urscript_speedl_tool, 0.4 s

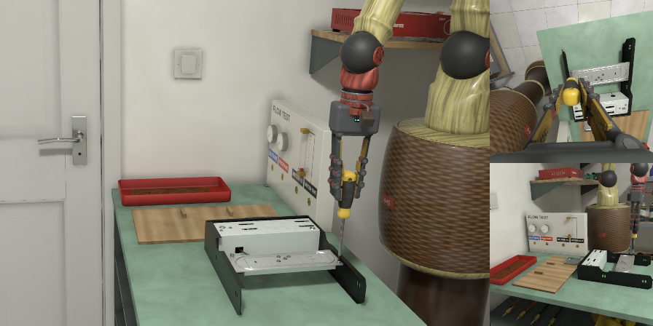R 232 391 1224, 0 100 1, -99 0 -16, 31. Camera 620, 1 27 96, 100 -5 0

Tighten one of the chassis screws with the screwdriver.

speedl(in_tool([0.000, 0.003, 0.000, 0.01, 0.00, 1.54]), a=5)
rq_move(213)
